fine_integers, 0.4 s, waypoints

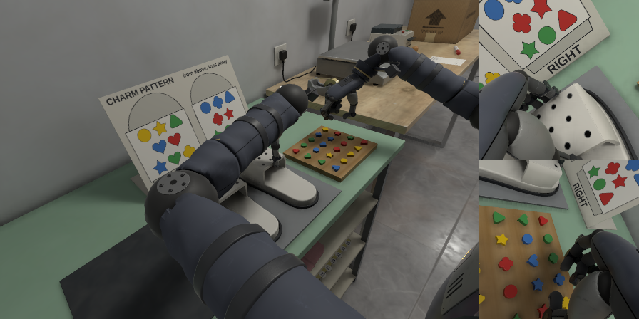R 522 -389 88, 0 1 -100, 63 78 1, 16, tips 17 25 106, 17 69 107, 6 43 74, -10 40 66, -21 39 60. L 579 -112 77, 2 -5 -100, -100 0 -2, 80, tips 15 -1 125, 21 -97 127, 4 -95 126, -13 -94 121, -28 -96 107. Camera 158 303 491, 64 -50 -58, -67 -74 -10
52225,-38887,8785,10462,29617,121,1571,1708,2518,10619,1726,6852,10737,601,4326,7421,-1001,4028,6623,-2149,3889,5986,57857,-11249,7700,22041,-22080,703,7980,1461,-110,12466,2066,-9728,12666,379,-9451,12586,-1260,-9442,12126,-2786,-9571,10674

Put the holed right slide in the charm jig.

53436,-38729,8161,10592,29574,121,1580,1731,2478,10578,1719,6863,10742,597,4334,7369,-1004,4030,6632,-2122,3891,5994,57740,-11188,7665,21986,-22127,666,6603,1460,-10,12466,2066,-9828,12666,379,-9352,12586,-1260,-9343,12126,-2778,-9586,10660
